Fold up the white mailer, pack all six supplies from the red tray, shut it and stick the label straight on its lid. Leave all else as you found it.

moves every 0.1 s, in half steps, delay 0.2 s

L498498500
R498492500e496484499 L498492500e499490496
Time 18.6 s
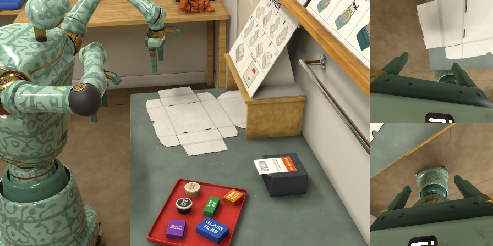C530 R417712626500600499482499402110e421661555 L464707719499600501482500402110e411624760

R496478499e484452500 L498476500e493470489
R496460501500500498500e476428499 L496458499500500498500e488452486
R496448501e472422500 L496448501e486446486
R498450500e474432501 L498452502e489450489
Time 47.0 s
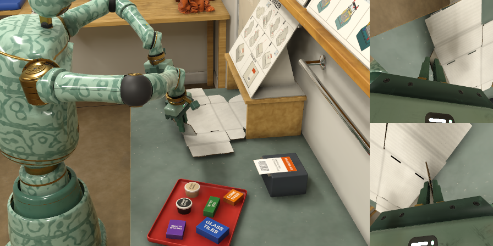C530 R491726620513598514448519417005e459651549 L472726700518598494587482454009e418646755

R530492531484458489500 L546496487518544497500
R529490537485448486500 L540502474520554498500
R524494542489446484500 L528506464518558501500
R514496544493448483500 L513512461517558503500e530502466
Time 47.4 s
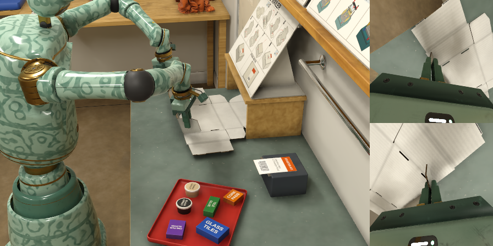C530 R495725623512599506473509404004e461651557 L480723700518598501572487432005e424645749

R509496545495448483500 L504518455513558504500e527504469
R498496545499446484500 L493522452509558504500
R484500546500446488500 L485528454509558504500
R472498536500444490500 L485516464510558500500
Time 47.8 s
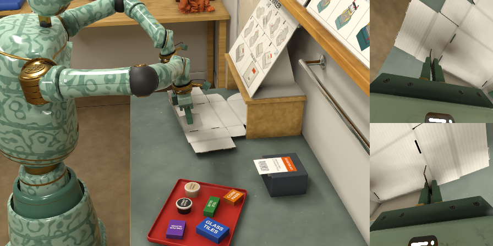C530 R496725630517598502515499401003e463651565 L483723692519598506538498408003e430644742

R462496534502444489500 L476512460510558500500
R455496531502444491500 L468514457510558500500
R451496530503442493500 L466516458508558499500
R442498529506440497500 L461518456502556500500
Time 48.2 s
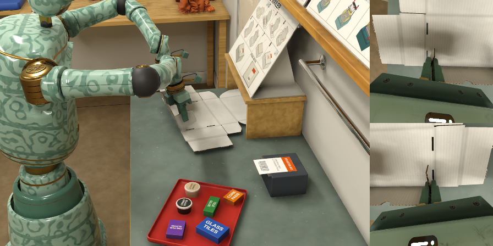C530 R489726635522597503553491416004e463652566 L479724685523597506495508400006e431646740

R436498526508440499500 L455518454500556502500
R433498523510442498500 L450516450498556500500
R429496522511442502500 L447514447496556501495
R424496518511442504500 L445512445494556501495
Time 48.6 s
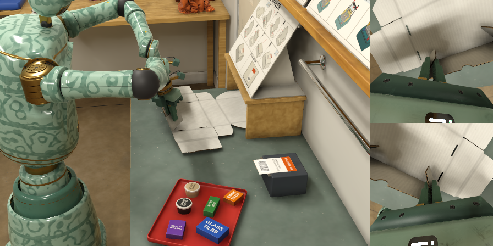C530 R478727637523597509583485447005e463654563 L470725678525597502453514413010e432648741

R418496519511442506500 L443510444492558501500
R415498516507440507500 L443508446494558503500
R415498512504440509500 L446510451497556505500
R434500496501462508500 L456506463497536505500
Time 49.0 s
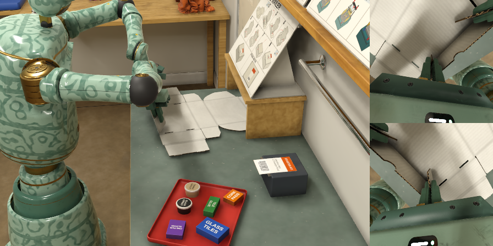C530 R464727637516597517598487482004e462657559 L457727669521597492420512441003e432650741

R457500486501488506500 L466500480497514505500
R476500490501500504500 L482500491496502503500
L495500497
hold
